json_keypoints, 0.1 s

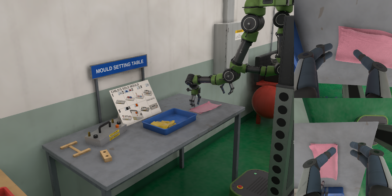R 435 -83 122, 1 0 -100, -99 -11 -1, 35, tips 0 -26 146, 12 25 146, -12 25 146. L 547 212 69, 1 0 -100, 5 -100 0, 52, tips 0 35 145, 12 -34 147, -12 -34 146. Base. Camera -810 1998 833, 70 -64 -30, -69 -73 -5
{"right": {"points": [434.5, -83.1, 241.8, 462.3, -79.9, 121.9, 407.9, -85.9, 121.7], "thumb": [0.0, -26.4, 145.5], "index": [11.5, 25.3, 146.4], "middle": [-11.5, 25.5, 146.5]}, "left": {"points": [546.1, 212.0, 189.3, 548.6, 175.5, 69.4, 545.3, 247.6, 69.2], "thumb": [0.0, 35.2, 145.3], "index": [11.5, -34.0, 146.6], "middle": [-11.5, -34.3, 146.4]}, "base": [0.0, 0.0, 0.000]}

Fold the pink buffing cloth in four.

{"right": {"points": [398.5, -96.0, 254.3, 425.8, -93.0, 134.3, 371.1, -99.0, 134.3], "thumb": [0.0, -27.1, 145.4], "index": [11.5, 25.2, 146.5], "middle": [-11.5, 25.8, 146.4]}, "left": {"points": [540.3, 212.8, 190.3, 537.5, 176.7, 70.3, 542.4, 248.9, 70.3], "thumb": [0.0, 35.8, 145.1], "middle": [-11.5, -34.5, 146.4]}, "base": [0.0, 0.1, 0.000]}
